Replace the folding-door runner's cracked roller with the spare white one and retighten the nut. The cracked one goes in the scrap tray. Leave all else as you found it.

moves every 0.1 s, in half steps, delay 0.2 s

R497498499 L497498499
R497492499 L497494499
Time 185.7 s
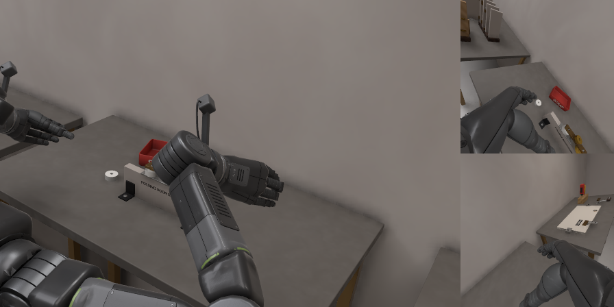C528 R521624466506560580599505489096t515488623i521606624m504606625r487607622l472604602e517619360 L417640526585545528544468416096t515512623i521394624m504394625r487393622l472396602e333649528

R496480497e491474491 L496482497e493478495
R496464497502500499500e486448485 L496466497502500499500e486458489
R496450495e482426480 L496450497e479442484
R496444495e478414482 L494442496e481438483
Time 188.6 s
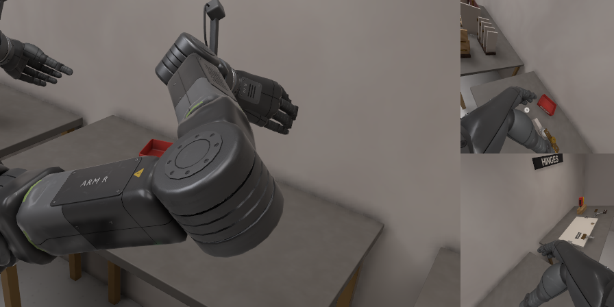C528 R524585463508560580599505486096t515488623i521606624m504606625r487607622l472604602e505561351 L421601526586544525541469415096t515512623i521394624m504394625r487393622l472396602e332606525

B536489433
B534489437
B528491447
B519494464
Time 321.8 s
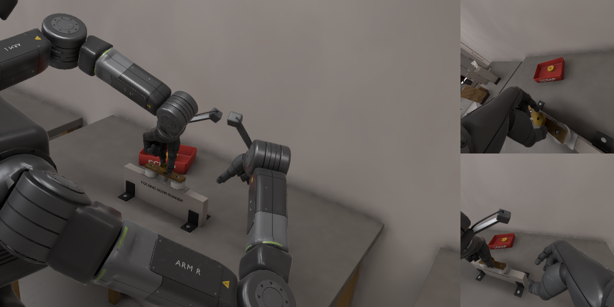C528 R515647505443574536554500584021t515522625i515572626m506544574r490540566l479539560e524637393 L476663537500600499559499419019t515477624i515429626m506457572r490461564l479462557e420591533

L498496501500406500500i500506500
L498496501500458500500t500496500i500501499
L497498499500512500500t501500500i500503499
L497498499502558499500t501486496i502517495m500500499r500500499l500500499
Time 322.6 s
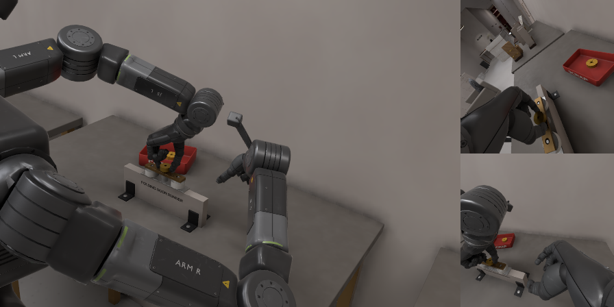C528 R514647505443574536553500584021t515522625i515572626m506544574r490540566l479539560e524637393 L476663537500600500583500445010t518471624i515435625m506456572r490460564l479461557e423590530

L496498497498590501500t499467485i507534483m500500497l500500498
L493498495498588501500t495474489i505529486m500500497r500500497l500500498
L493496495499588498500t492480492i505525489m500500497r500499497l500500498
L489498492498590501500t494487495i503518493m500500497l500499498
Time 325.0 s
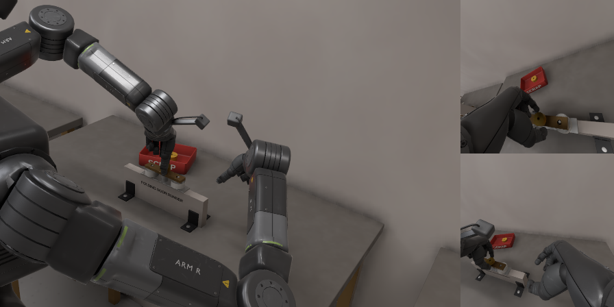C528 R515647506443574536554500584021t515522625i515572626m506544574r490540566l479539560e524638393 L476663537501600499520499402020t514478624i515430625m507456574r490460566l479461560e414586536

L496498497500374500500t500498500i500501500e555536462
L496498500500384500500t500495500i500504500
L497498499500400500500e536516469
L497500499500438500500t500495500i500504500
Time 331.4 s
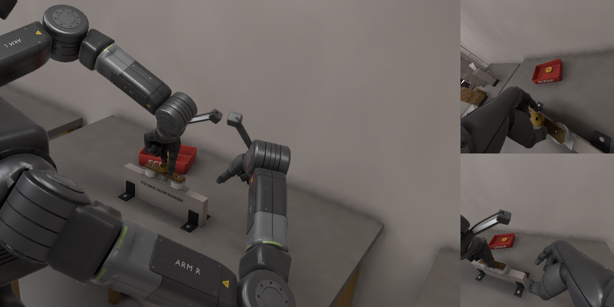C528 R514647506443574536554500584021t515522625i515572626m506544574r490540566l479539560e524637393 L477663537501600501539500408020t515478624i515429625m506457572r490460564l478460557e417583533

L481442493m500499501l501500501
L480418494
L468414502499506494500l500501501
L448432507501514484500l500501501
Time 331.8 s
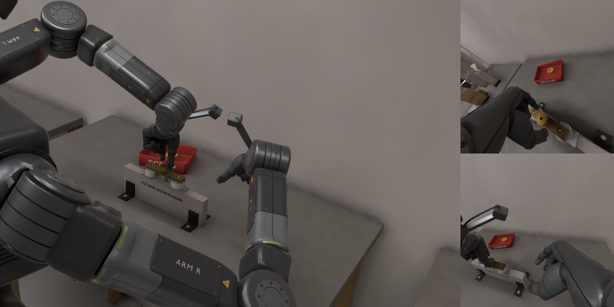C528 R515647506443574536553500584021t515522625i515572626m506544574r490540566l479539560e524637393 L475656536500600500539500408027t515482624i515424625m506457574r490460566l479460558e414578534

L425456514501520475500
L409466515503524470500
L403470515502524468500
L400470514502524468500
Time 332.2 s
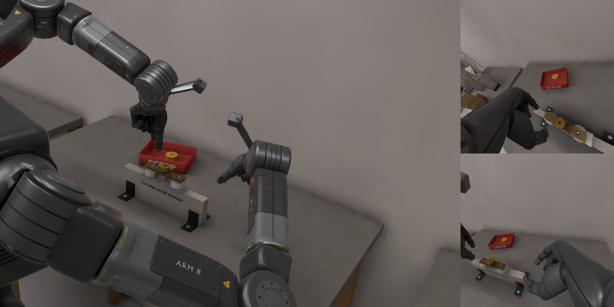C528 R515647505443574536554500584021t515522625i515572626m506544574r490540566l479539560e524637393 L466644538512599500530497405027t515482624i515423625m506456574r490460566l478461559e394571541

L415474512502522472500
L433480508503518479500
L460486504500510487500
L482492500500504496500
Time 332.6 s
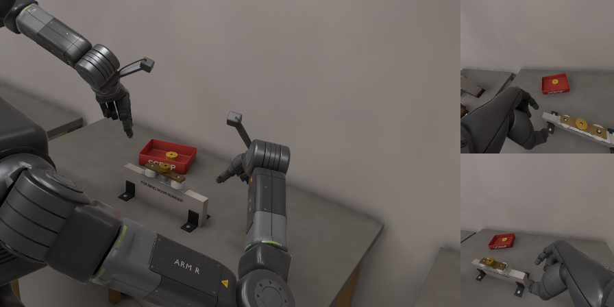C528 R514647506443574536554500584021t515522625i515572626m506544574r490540566l479539560e524637393 L449639541531595499514494401027t515482624i515423625m506456574r490460566l479461559e365573545

hold
hold
L500498500500500500500
hold
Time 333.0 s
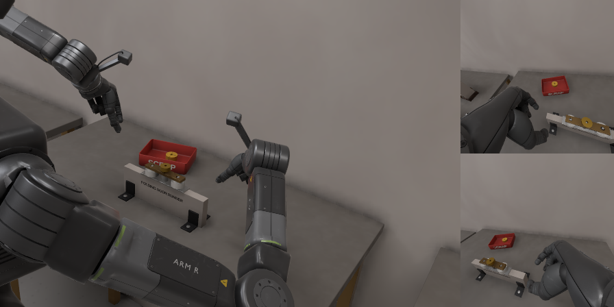C528 R514647506443574536554500584021t515522625i515572626m506544574r490540566l479539560e524637393 L446638541535594498510494401027t515482624i515423625m506456574r490460566l479461559e360574544

L497498499
hold
hold
hold
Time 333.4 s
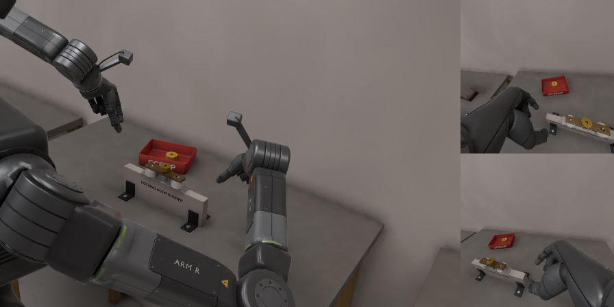C528 R514647506443574536553500584021t515522625i515572626m506544574r490540566l479539560e524637393 L446638541535594498510494401027t515482624i515423625m506456574r490460566l479461559e360575544

hold
hold
hold
hold
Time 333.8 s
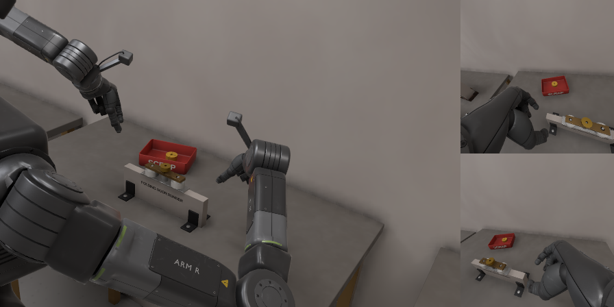C528 R514647506443574536554500584021t515522625i515572626m506544574r490540566l479539560e524637393 L446638541535594498510494401027t515482624i515423625m506456574r490460566l479461559e360575544

hold
hold
hold
hold
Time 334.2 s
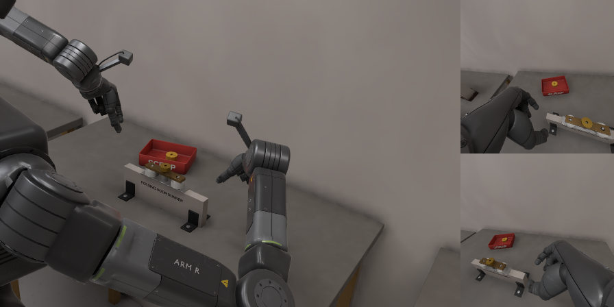C528 R514647506443574536554500584021t515522625i515572626m506544574r490540566l479539560e524637393 L446638541535594498510494401027t515482624i515423625m506456574r490460566l479461559e360575544

done
